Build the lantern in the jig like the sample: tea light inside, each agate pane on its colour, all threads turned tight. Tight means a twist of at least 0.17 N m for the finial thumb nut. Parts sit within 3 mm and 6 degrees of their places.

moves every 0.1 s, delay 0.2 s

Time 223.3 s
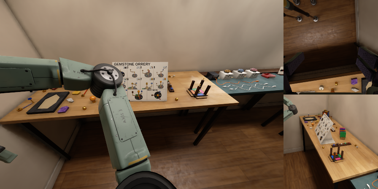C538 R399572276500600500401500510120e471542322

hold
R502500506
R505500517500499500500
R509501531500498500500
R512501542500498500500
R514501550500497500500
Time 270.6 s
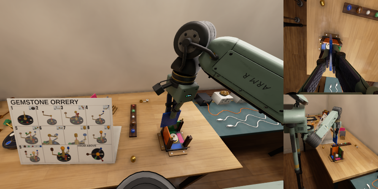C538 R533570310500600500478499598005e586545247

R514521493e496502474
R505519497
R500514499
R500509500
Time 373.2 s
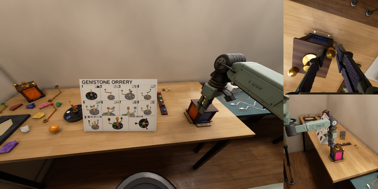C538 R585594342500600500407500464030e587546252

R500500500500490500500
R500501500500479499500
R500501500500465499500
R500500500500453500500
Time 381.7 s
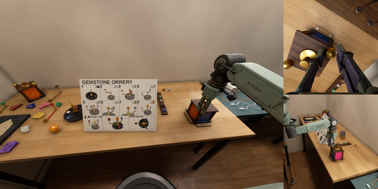C538 R585594341500600500417500444030e588550253

R500500500499445500500e501504502
R500500500500444500500e500500500
R501500500500445500500
R500500500500444500500e500500500
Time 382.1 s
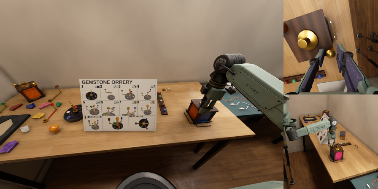C538 R585594341500600500492500400030e589554254

R500500500499443500500e499497500
R500499500500444500500
R500500500500443501500e499497499
R500501500500444500500
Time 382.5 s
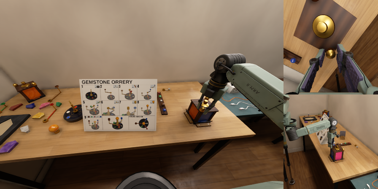C538 R585594341501600500567499425030e589554254

R500500500500445500500
R500500500500445500500e500499500
R501500500500444500500
R500499499500443500500e499497500
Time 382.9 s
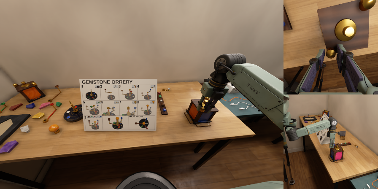C538 R585594342500600500600500499030e590555254

R499501500500444500500e499496500
R500500500500445500500
R500500500500444500500e501503501
R500501500500445500500e499497500
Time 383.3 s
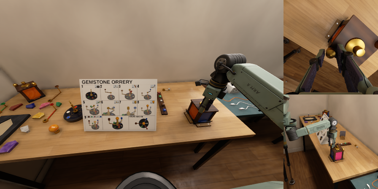C538 R585594341500600500575500566030e589554254

R500500500500445500500
R500499500500443500500e500501501
R500500500500444500500e499497500
R500500500500443499500
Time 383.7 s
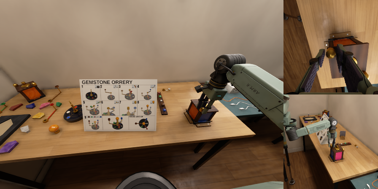C538 R585594341500600500493500600030e590555254

R500500500500445500500e501503501
R500500500499445500500e499497500
R500500500500453500500
R500500500500466500500
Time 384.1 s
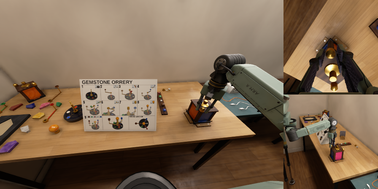C538 R585594342500600500422500563030e590555254

R501500500500480500500
R500500500500493500500
hold
R500500500500500500500
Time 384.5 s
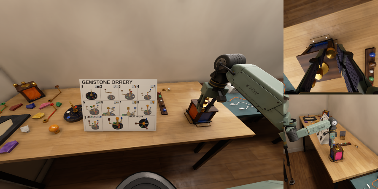C538 R585594341500600500401500515030e590556254

hold
R500500500500500500490
hold
hold
hold
